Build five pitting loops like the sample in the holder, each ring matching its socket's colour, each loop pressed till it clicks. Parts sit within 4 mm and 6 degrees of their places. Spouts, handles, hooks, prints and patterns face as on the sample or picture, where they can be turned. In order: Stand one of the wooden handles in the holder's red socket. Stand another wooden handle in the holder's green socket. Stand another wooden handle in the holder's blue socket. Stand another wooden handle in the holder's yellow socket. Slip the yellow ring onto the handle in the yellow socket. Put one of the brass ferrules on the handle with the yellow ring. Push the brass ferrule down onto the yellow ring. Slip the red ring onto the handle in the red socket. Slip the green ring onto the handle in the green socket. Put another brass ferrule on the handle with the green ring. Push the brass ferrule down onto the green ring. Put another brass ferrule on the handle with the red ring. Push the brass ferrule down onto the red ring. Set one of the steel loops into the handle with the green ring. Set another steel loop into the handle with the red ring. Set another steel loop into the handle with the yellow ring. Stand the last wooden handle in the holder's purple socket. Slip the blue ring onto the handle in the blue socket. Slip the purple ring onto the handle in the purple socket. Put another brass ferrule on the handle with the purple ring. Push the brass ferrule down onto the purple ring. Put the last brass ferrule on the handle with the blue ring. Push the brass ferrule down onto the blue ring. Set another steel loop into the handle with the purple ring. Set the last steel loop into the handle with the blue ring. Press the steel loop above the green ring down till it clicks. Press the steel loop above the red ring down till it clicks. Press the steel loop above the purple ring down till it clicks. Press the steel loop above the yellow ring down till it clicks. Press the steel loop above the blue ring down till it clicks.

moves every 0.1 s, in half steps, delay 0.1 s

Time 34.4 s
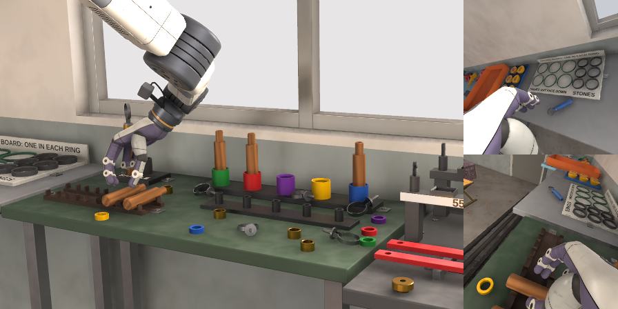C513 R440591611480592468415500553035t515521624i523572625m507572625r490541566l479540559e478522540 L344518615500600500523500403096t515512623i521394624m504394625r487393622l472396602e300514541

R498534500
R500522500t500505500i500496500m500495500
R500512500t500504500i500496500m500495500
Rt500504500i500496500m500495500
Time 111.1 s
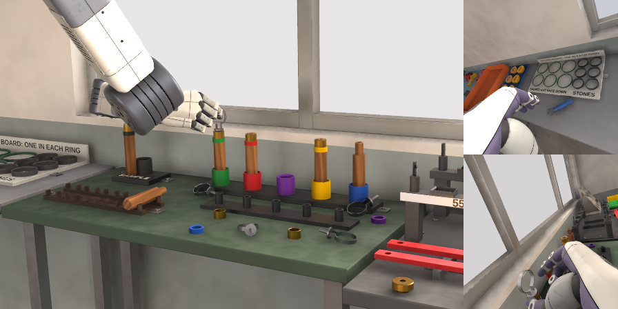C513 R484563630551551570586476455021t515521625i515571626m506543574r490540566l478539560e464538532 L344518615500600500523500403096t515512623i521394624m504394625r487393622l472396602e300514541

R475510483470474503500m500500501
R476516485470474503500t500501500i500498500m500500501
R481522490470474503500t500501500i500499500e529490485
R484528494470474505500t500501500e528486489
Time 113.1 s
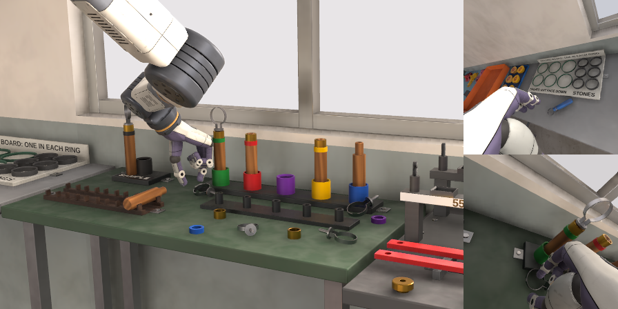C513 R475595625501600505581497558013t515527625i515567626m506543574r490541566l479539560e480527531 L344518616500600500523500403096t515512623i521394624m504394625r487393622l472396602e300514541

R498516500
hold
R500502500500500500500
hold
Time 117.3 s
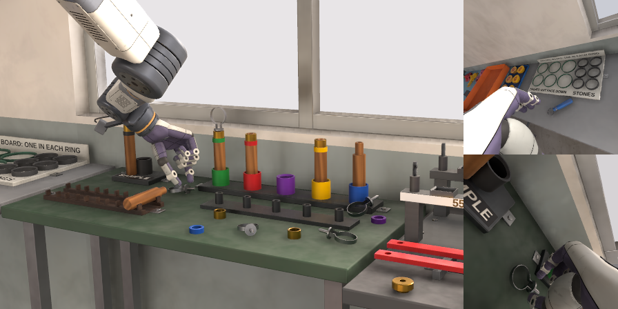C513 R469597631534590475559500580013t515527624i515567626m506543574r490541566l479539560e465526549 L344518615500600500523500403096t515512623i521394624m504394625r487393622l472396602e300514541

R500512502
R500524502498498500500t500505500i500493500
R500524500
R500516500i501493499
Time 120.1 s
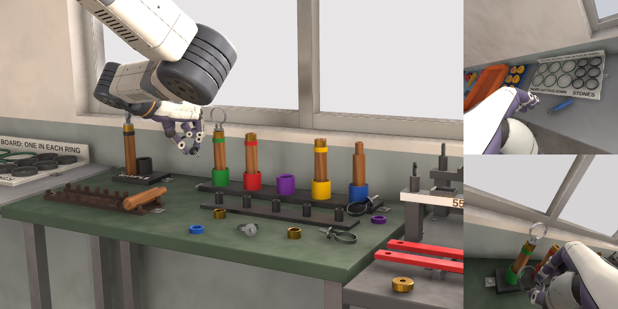C513 R476575619523591534589466532003t515533624i516557626m506544567r490541559l478540554e485526525 L344518615500600500523500403096t515512623i521394624m504394625r487393622l472396602e300514541

R522470482535522508500e510500473
R523472486535522508500
R527474491534520506500
R530476495532520506500
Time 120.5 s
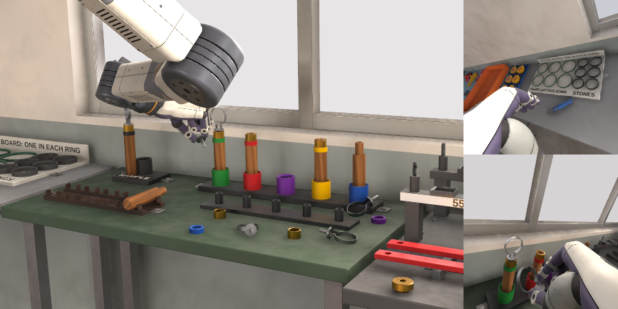C513 R481569617524582552593466510003t515533624i516557626m506544567r490541559l478540554e487526519 L344518615500600500523500403096t515512623i521394624m504394625r487393622l472396602e300514541

R533480498532520506500
R533482502534520506500
R534486506534520506500
R537488509534522506500e489510499
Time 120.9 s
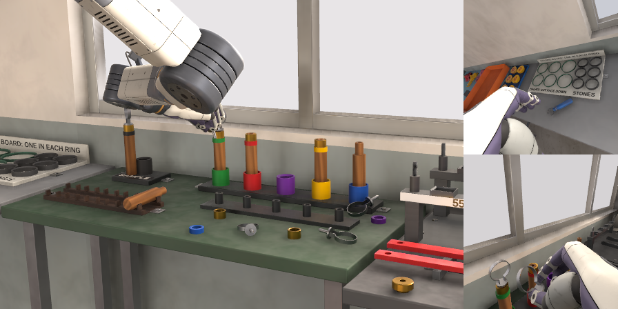C513 R487564617529569566595470489003t515533624i516557626m506544567r490541559l478540554e487528516 L344518615500600500523500403096t515512623i521394624m504394625r487393622l472396602e300514541

R536492512534522506500e488512503
R534494514534520506500e483516504
R534494514534520506500e469528499
R536494514535520508500e454538497
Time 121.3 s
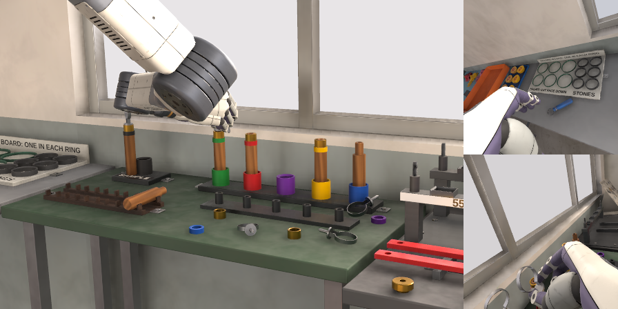C513 R495562620537553576593479470003t515533624i516557626m506544567r490541559l478540554e484530516 L344518616500600500523500403096t515512623i521394624m504394625r487393622l472396602e300514541

R534498514533520508500t500506498r499500501e449540500
R534500512532520506500e448536507
R530502513530518505500m500500499r500501500e449532511
R525506510524514504500t501507498i501493498r500501499l500500499e455526511
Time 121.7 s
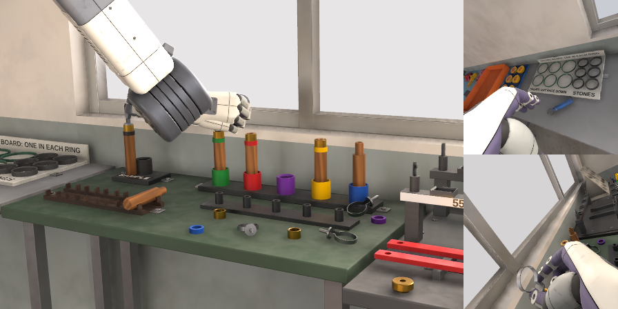C513 R502561623546537581588493454002t515533624i516557626m506544567r490541559l478540554e475538516 L344518615500600500523500403096t515512623i521394624m504394625r487393622l472396602e300514541

R516512508517510502500e463518509
R509514504511506501500m500500499r500500499l500501499e475512508
Rr500500499e486506503
hold
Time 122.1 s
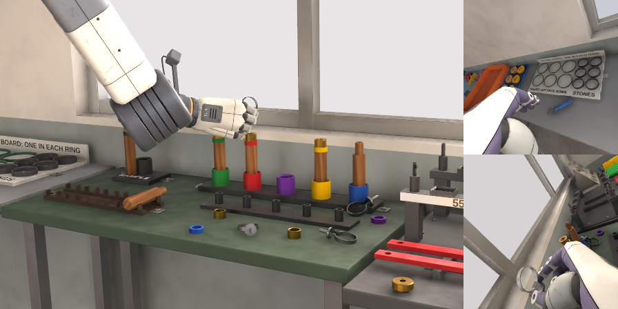C513 R506563624550529582585499448002t515533624i516557626m506544565r490542558l478541553e467542518 L344518616500600500523500403096t515512623i521394624m504394625r487393622l472396602e300514541

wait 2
R500502500500502500500
R502506500502502501500
R502510500504502501500
R502512500e484508500
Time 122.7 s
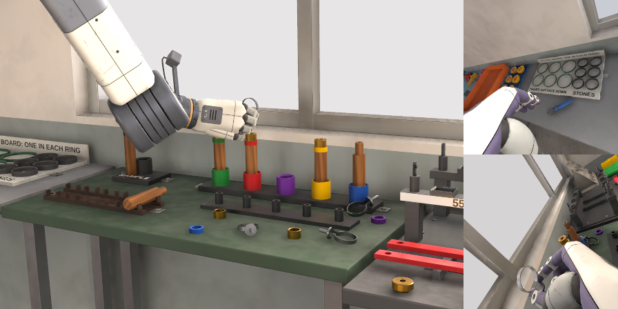C513 R506563624551529581585500447002t515533624i516557626m506544565r490542558l478541553e466542519 L344518615500600500523500403096t515512623i521394624m504394625r487393622l472396602e300514541

R500512500e480510501
R498512500e480510501
R500512500e484508500
R500512500e482508500
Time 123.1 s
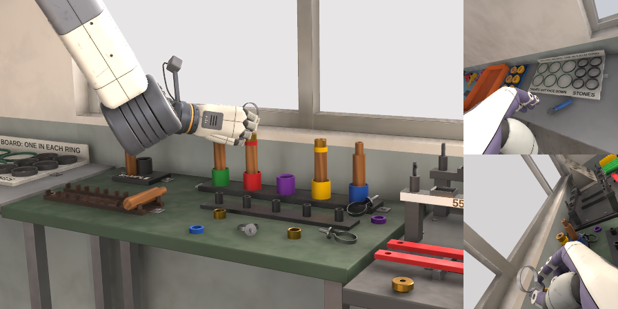C513 R506566624551528581585501447002t515533624i516557626m506544565r490542558l478541553e463543519 L344518615500600500523500403096t515512623i521394624m504394625r487393622l472396602e300514541

R500512500e482508500
R500512500t501506499m500500499l500500499e482508500
R500512500t500503499i500497499e486506501
R500508498t500499500i500501500m500500501l500500501e490504500
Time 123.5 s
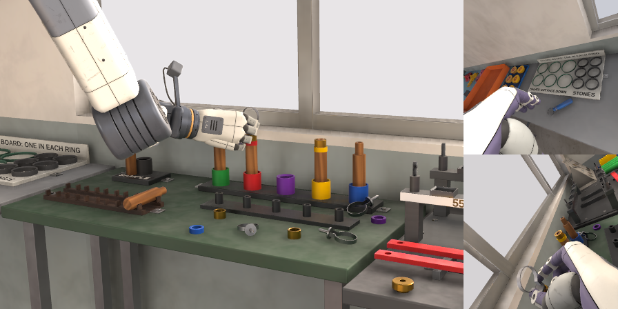C513 R506568624551528581585501447002t515533624i516557626m506544565r490542558l478541552e460545519 L344518615500600500523500403096t515512623i521394624m504394625r487393622l472396602e300514541

Rt500498500i500503500m500500501l500500501e494502500
Rt500496500i500505500
R500502500t500491500i499511500m500500502r500500502l501499502
Ri499509500m500498504r500500504l501499503
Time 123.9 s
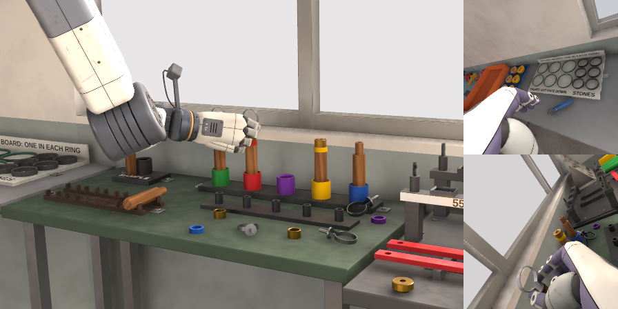C513 R506569624551528581585501447006t515531624i516560626m507544566r490542558l478541553e458546519 L344518615500600500523500403096t515512623i521394624m504394625r487393622l472396602e300513541

Rt500497500i499505500m500499504r500499504l500500503
Rt500501500m500499504r500500503l500500503
R497500495t500494500i500507500r500500502
R488498476496500501500t500492500i500509500m500500502r500500502
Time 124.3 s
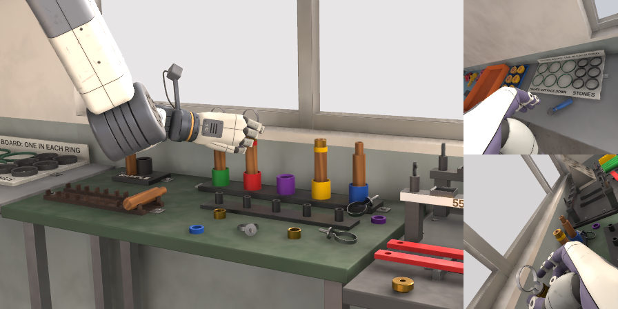C513 R506569624551528581585501447016t515525624i515568626m507543570r490541562l478541556e458546519 L344518615500600500523500403096t515512623i521394624m504394625r487393622l472396602e300514541

R486500452491502504500m500500502r500500502l500500501
R503506429482502511500m500501503
R529516419475502515500r500499501
R559526421469502518500r500499501e542492438
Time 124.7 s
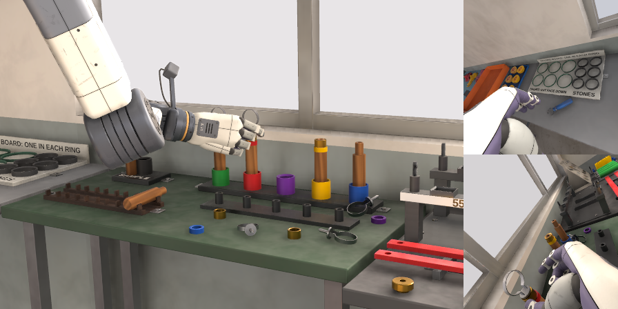C513 R504570616550535579584501446028t515517624i515577626m507543573r490542564l478540558e458547511 L344518616500600500523500403096t515512623i521394624m504394625r487393622l472396602e300514541

R582534430466500519500l501499501e552482454
R595538441466500519500r500499501e554476470
R598540447466502521500e549474484
R599540451464502521500e550472496
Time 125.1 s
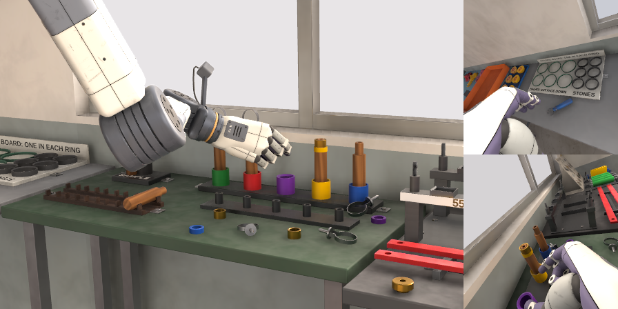C513 R518577601545558568584499446029t515517624i515577626m507544574r490540565l478540559e467545500 L344518615500600500523500403096t515512623i521394624m504394625r487393622l472396602e300514541

R599540451464502519500l500500501e550470504
R599542453464502519500e548468513
R596542455466502519500e543466522
R587540460469502518500e536468530
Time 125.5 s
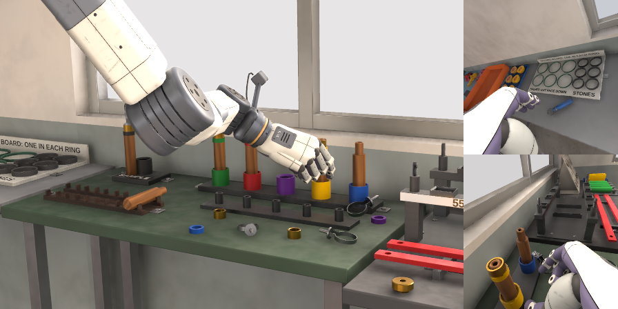C513 R538586590536578551584497445029t515517624i515577626m507544574r490540566l478539560e477539501 L344518615500600500523500403096t515512623i521394624m504394625r487393622l472396602e300514541

R572540466473502515500
R551538475480502511500
R533530484487502507500
R515518492493500504500
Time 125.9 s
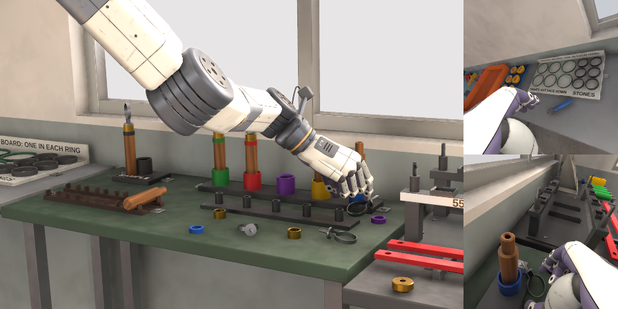C513 R553595583527590535583496445029t515517624i515577626m507544574r490540566l478539560e483533507 L344518615500600500523500403096t515512623i521394624m504394625r487393622l472396602e300514541

hold
hold
hold
R500500500
hold
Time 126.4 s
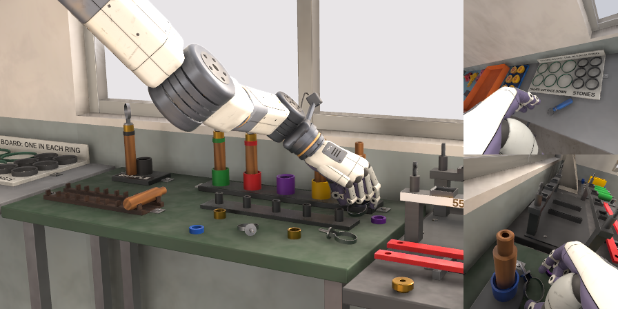C513 R555597581526591532583496445029t515517624i515577626m507544574r490540566l478539560e484533509 L344518615500600500523500403096t515512623i521394624m504394625r487393622l472396602e300514541

R500502502500502500500
R499506504500504500500
R497508505500504502500
R499512502
R500512500500502500500
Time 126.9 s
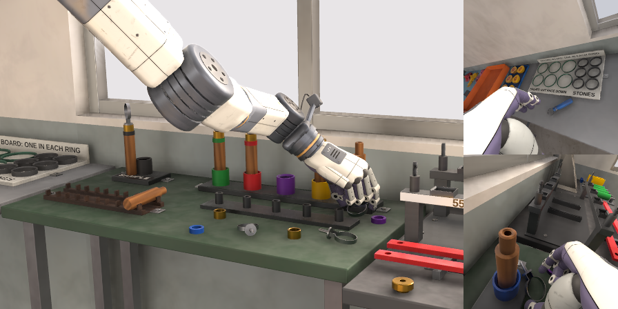C513 R554598582526591532582496443029t515517624i515577626m507544574r490540566l478539560e483533511 L344518615500600500523500403096t515512623i521394624m504394625r487393622l472396602e300514541

R500510500t500502500i500497500
Rt500505500i500494500
R500504500i500494500
Rt500504500i500494500
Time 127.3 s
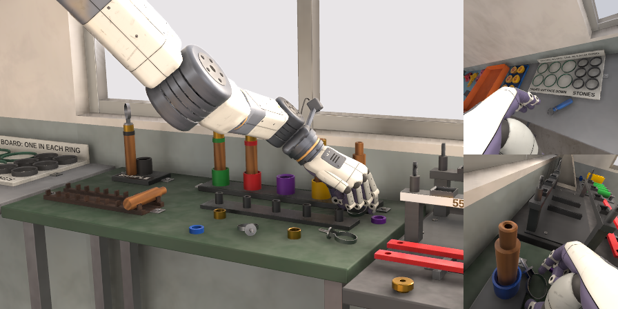C513 R554600582526591532582497443026t515518624i515575626m507544574r490540566l478539560e482533512 L344518615500600500523500403096t515512623i521394624m504394625r487393622l472396602e300514541

Rt500504500i500494500
Rt500501500i500497499
Rt500505499i501493498m500500498r500500499l501500498
Rt500507499i501492498m500500497r500500497
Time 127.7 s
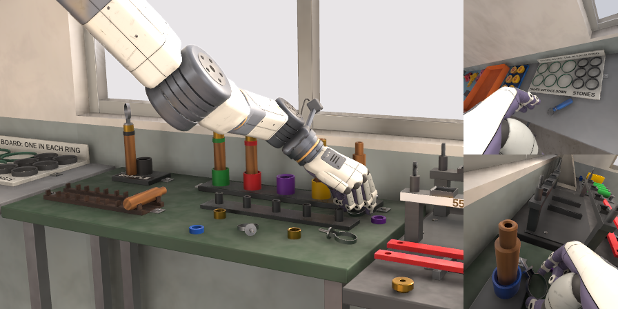C513 R554601582526591532582496443021t515521625i515571626m507544574r490540566l478539560e482533512 L344518615500600500523500403096t515512623i521394624m504394625r487393622l472396602e300514541

R500496500502500500500t500508498m500500497l501500497
R500482498503502503500t501509498m500500497r500500497
R498472499506506507500i501491498m500500497r500500497l500500498
R497468497514512513500m500500497r500500497l500500498
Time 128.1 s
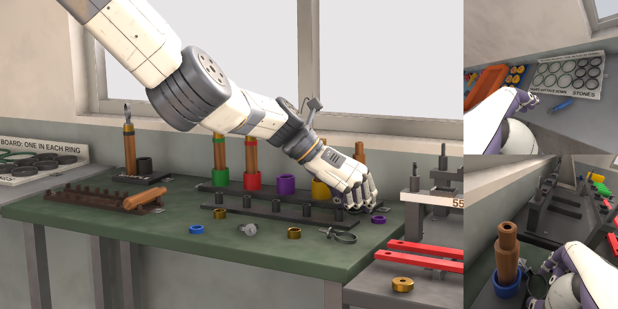C513 R554599582526591532582498442020t515522624i515570625m507544571r490540563l479540557e482533511 L344518616500600500523500403096t515512623i521394624m504394625r487393622l472396602e300514541

R495470495519516518500m500500497r500500497l500500498
R493472496522518523500
R491472496523520525500m500500497r500501497l500501498
R490472494523520525500
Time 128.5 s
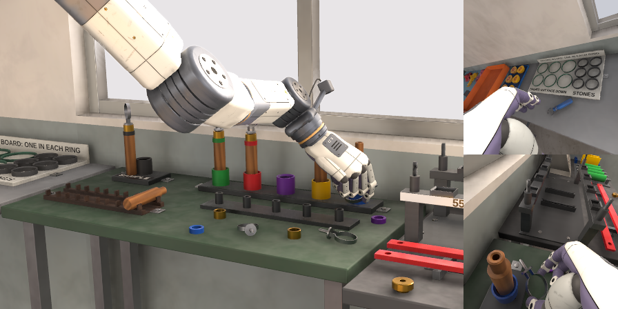C513 R553593582519589541575514435020t515522624i515569625m507544567r490540560l479540554e483533508 L344518615500600500523500403096t515512623i521394624m504394625r487393622l472396602e300514541

R490472492523522525500m500500497l500501498e500502485
R490474494523522525500e500502485
R488474495525520525500t501509499m500501498r500501499l500501498
R488474495525520525500
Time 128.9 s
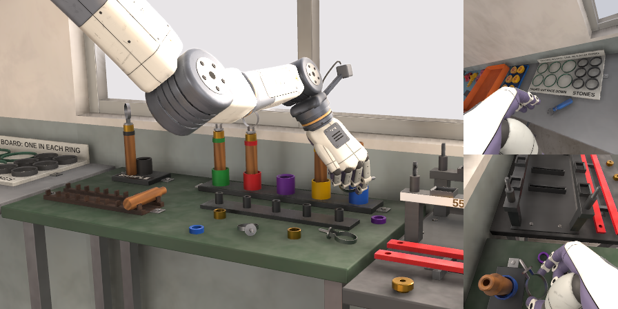C513 R551587581511584553560537429020t515522624i515569625m507544564r490541557l478541552e483534505 L344518615500600500523500403096t515512623i521394624m504394625r487393622l472396602e300514541

R488474493523520525500
R486474493523522525500r499501499
R486474493523522525500
R486476495523520525500
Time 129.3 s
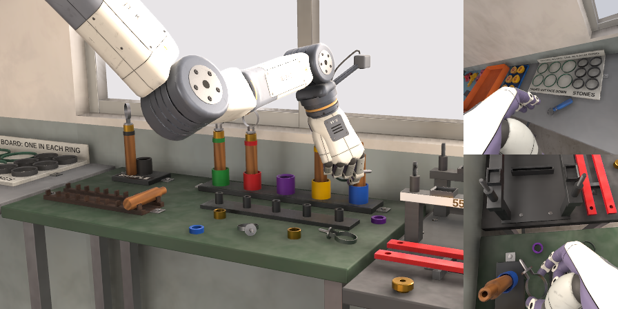C513 R548582580505576565542558430020t515522624i515569625m507545563r490542556l478542551e481536503 L344518615500600500523500403096t515512623i521394624m504394625r487393622l472396602e300514541

R486474495525520525500
R484474496525522525500
R485476498523522525500
R487476499523520525500
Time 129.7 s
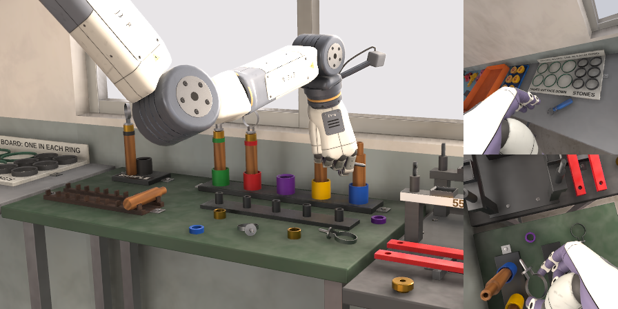C513 R545576579504565576520574436020t515522624i515569625m507545563r490542556l478542551e477538503 L344518615500600500523500403096t515512623i521394624m504394625r487393622l472396602e300514541

R485476500523520525500
R486474501525522525500
R487474505524522523500
R487476507522520523500
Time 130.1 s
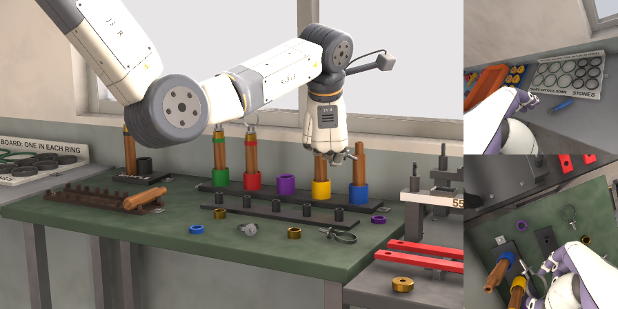C513 R542571580505552585497585448020t515522624i515569625m507545563r490542556l478542551e474541505 L344518615500600500523500403096t515512623i521394624m504394625r487393622l472396602e300514541

R488476509523520525500
R488478511523520525500e483506516
R489478515523520525500e484506518
R492478518525522525500e483504523
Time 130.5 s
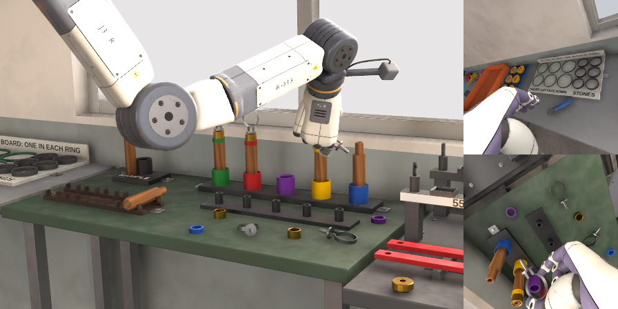C513 R540565582511539591476590464020t515522624i515569625m507545563r490542556l478542551e470542509 L344518616500600500523500403096t515512623i521394624m504394625r487393622l472396602e300514541

R493482522525522525500
R494484524525522525500
R496486526523520525500
R497486528522520523500
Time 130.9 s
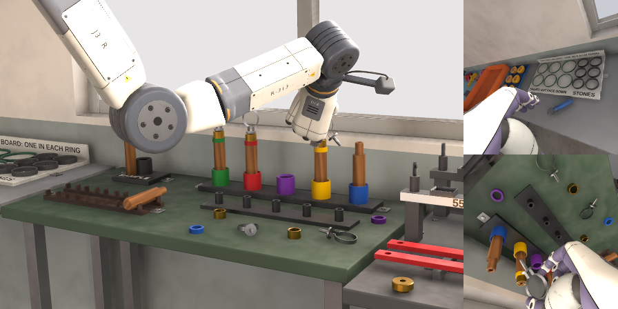C513 R539561586519526595456589485020t515522624i515569625m507545563r490542556l478542551e466543514 L344518615500600500523500403096t515512623i521394624m504394625r487393622l472396602e300514541

R499490529522520523500
R499492529525522525500
R499492529525522525500
R497492530523522525500
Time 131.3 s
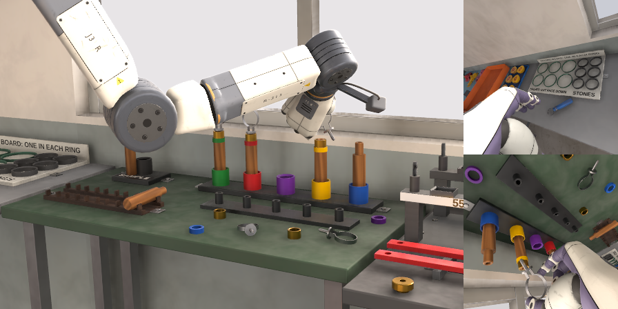C513 R539558592529515594441581506020t515522624i515569625m507545563r490542556l478542551e462543521 L344518615500600500523500403096t515512623i521394624m504394625r487393622l472396602e300514541

R498492532523522525500
R499492531523522525500
R499496531522520523500
R499498527520518522500
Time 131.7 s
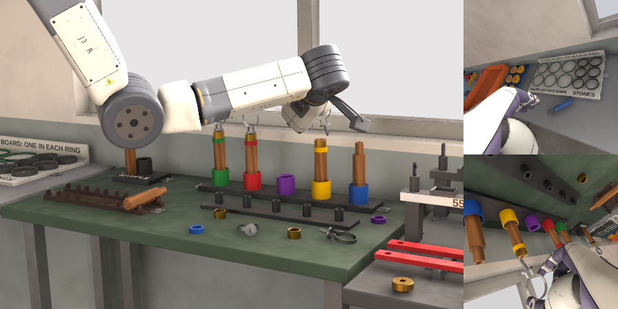C513 R539556598542506591431566528020t515522624i515569625m507545563r490542556l478542551e457542528 L344518615500600500523500403096t515512623i521394624m504394625r487393622l472396602e300514541

R500502525519516518500
R500508516514512513500
R499512511508508508500
R499508504503504505500
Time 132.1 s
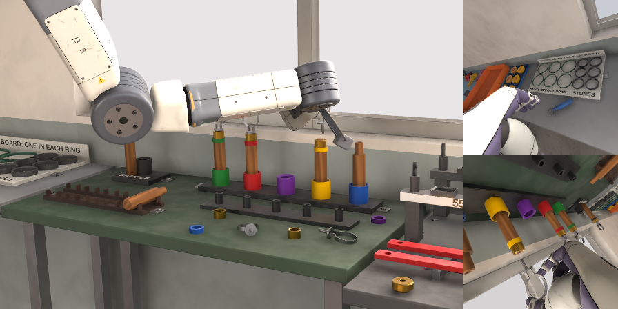C513 R539557602551501586427553543020t515522624i515569625m507545563r490542556l478542551e454541534 L344518616500600500523500403096t515512623i521394624m504394625r487393622l472396602e300514541

hold
hold
R500500500
R500502502502502501500
R499506504505504505500
